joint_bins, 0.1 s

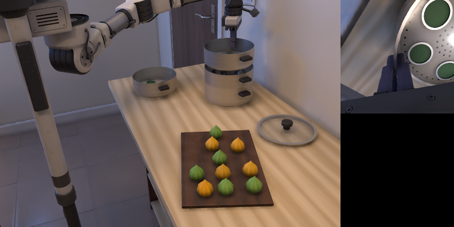R joints -39 99 88 59 83 96 24, 887 109 187, 1 0 -100, -69 -72 -1, 3. Torso joints 667. Base. Camera 94 -1033 644, 35 80 -48, 90 -43 -6

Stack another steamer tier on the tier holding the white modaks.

129 127 129 127 128 128 128 0 128 128 128 128
